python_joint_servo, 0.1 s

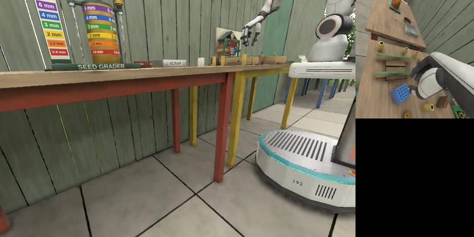R joints 22 -1 113 20 72 -110, 526 -47 962, 0 -2 -100, 64 77 -1, 24, tips 21 44 176, 34 89 178, 9 89 178, -14 57 93, -30 56 84. Torso joints 399. Base. Camera -35 1263 807, 69 -64 -33, -68 -73 -2
arm.servo_j([0.381, -0.020, 1.978, 0.347, 1.257, -1.921])
arm.gripper.move(0.024)
arm.move_thumb(0.021, 0.044, 0.176)
arm.move_index(0.034, 0.089, 0.178)
arm.move_middle(0.009, 0.089, 0.178)
arm.move_ring(-0.014, 0.057, 0.093)
arm.move_little(-0.030, 0.056, 0.084)
torso.move(0.399)
base.move(0.000, 0.000, 0.000)

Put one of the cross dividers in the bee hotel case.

arm.servo_j([0.346, 0.037, 1.920, 0.312, 1.359, -2.047])
arm.move_index(0.034, 0.090, 0.178)
arm.move_middle(0.009, 0.090, 0.178)
arm.move_ring(-0.014, 0.056, 0.093)
